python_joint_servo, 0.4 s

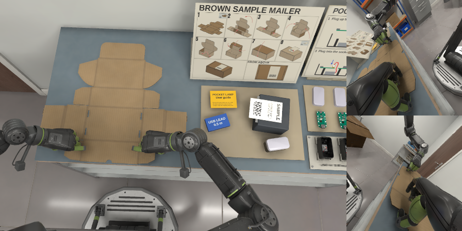R joints 20 52 -40 110 99 -57 -64, 349 -128 17, 1 30 -95, 2 95 30, 31, tips 16 14 108, 16 77 108, 6 43 74, -10 40 66, -21 39 60. L joints 39 57 -63 111 90 -55 -52, 352 150 -2, 1 -5 -100, 2 100 -4, 30, tips 16 -15 107, 16 -77 107, 6 -43 74, -10 -40 66, -22 -39 60. Torso joints 416. Base. Camera 164 -228 1014, 31 1 -95, 3 -100 0
right.servo_j([0.343, 0.911, -0.695, 1.920, 1.721, -0.997, -1.115])
right.gripper.move(0.031)
right.move_thumb(0.016, 0.014, 0.108)
right.move_index(0.016, 0.077, 0.108)
right.move_middle(0.006, 0.043, 0.074)
right.move_ring(-0.010, 0.040, 0.066)
right.move_little(-0.021, 0.039, 0.060)
left.servo_j([0.686, 0.987, -1.105, 1.941, 1.564, -0.957, -0.915])
left.gripper.move(0.030)
left.move_thumb(0.016, -0.015, 0.107)
left.move_index(0.016, -0.077, 0.107)
left.move_middle(0.006, -0.043, 0.074)
left.move_ring(-0.010, -0.040, 0.066)
left.move_little(-0.022, -0.039, 0.060)
torso.move(0.416)
base.move(0.000, 0.000, 0.000)

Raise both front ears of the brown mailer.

right.servo_j([0.342, 0.907, -0.674, 1.936, 1.768, -0.995, -1.117])
right.gripper.move(0.027)
right.move_thumb(0.016, 0.018, 0.106)
left.servo_j([0.680, 0.980, -1.109, 1.937, 1.563, -0.951, -0.917])
left.gripper.move(0.029)
left.move_thumb(0.016, -0.017, 0.106)
left.move_index(0.016, -0.079, 0.108)
left.move_little(-0.021, -0.039, 0.060)
